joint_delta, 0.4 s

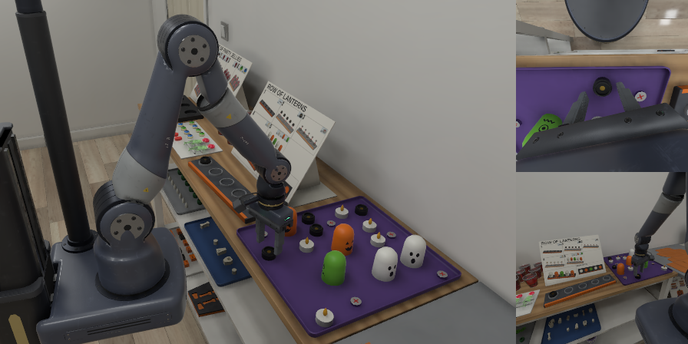R joints -6 30 112 0 38 -20, 396 34 47, 0 0 -100, -44 90 0, 54. Torso joints 518. Base. Camera 108 -792 738, 26 84 -48, 96 -28 2

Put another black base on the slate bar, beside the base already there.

R498523500500477502500 B500500500
